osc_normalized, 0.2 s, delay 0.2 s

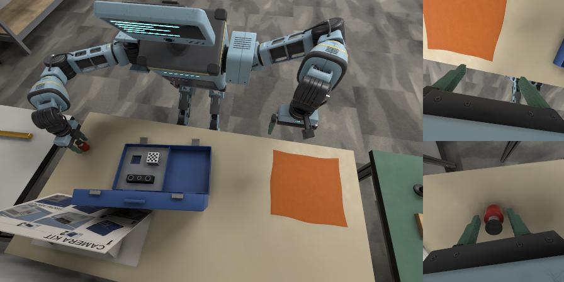R 529 -410 32, 1 0 -100, -99 -13 -1, 56. L 420 456 207, 0 0 -100, 0 -100 0, 110. Base. Camera 838 285 823, -48 -12 -87, -19 98 -3

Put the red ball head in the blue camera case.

[0.000, 0.001, 0.000, -0.013, 0.002, 0.001, 0.70, 0.000, 0.000, 0.000, 0.000, 0.000, 0.000, -1.00, 0.000, 0.000, 0.000]
